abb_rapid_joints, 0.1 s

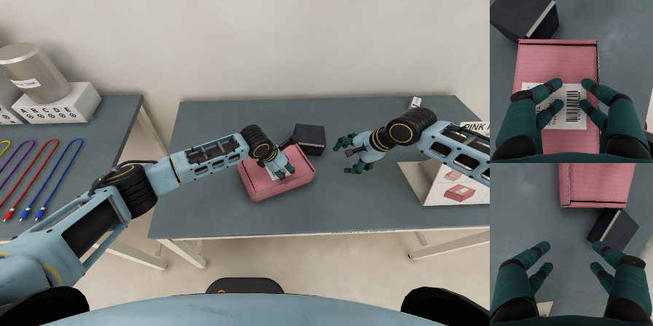R joints 60 74 -73 106 75 -60 10, 502 -332 953, 32 13 -94, 87 36 34, 60, tips 19 -38 131, 19 38 131, -19 38 131, -19 -38 131. L joints 55 6 -76 74 55 -56 85, 502 -138 900, 22 -50 -84, -93 -38 -2, 26, tips 19 22 131, 19 -20 131, -19 -20 131, -19 20 131. Torso joints 773. Base. Head 0 55. Camera 124 -2 1463, 57 0 -82, 0 -100 0
T_ROB_R: MoveAbsJ [60.0,74.2,-73.4,106.0,75.2,-60.4,10.5], vmax, fine, tool0;
T_ROB_R: g_MoveTo 59.6;
T_ROB_R: Set_thumb [18.5,-38.0,131.1];
T_ROB_R: Set_index [18.6,37.8,131.2];
T_ROB_R: Set_middle [-18.6,38.1,131.1];
T_ROB_R: Set_ring [-18.6,-37.6,131.4];
T_ROB_L: MoveAbsJ [54.8,5.9,-75.8,73.9,55.4,-55.6,85.2], vmax, fine, tool0;
T_ROB_L: g_MoveTo 26.0;
T_ROB_L: Set_thumb [18.8,21.8,131.0];
T_ROB_L: Set_index [18.6,-20.4,131.2];
T_ROB_L: Set_middle [-18.6,-19.8,130.6];
T_ROB_L: Set_ring [-18.6,20.3,131.1];
Set_torso [773.3];
Set_base [0.0,0.0,0.0];
Set_head [0.1,55.0];

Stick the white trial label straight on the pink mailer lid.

T_ROB_R: MoveAbsJ [60.0,74.4,-73.4,106.4,75.1,-60.4,10.8], vmax, fine, tool0;
T_ROB_R: g_MoveTo 60.2;
T_ROB_R: Set_thumb [18.5,-38.5,131.0];
T_ROB_R: Set_index [18.6,38.6,130.9];
T_ROB_R: Set_middle [-18.6,38.4,131.1];
T_ROB_L: MoveAbsJ [56.9,13.3,-75.0,86.8,56.8,-60.5,90.2], vmax, fine, tool0;
T_ROB_L: g_MoveTo 59.0;
T_ROB_L: Set_thumb [18.8,37.7,130.8];
T_ROB_L: Set_index [18.6,-37.8,131.1];
T_ROB_L: Set_middle [-18.6,-46.8,130.6];
T_ROB_L: Set_ring [-18.6,43.7,130.0];
Set_head [0.2,54.9];
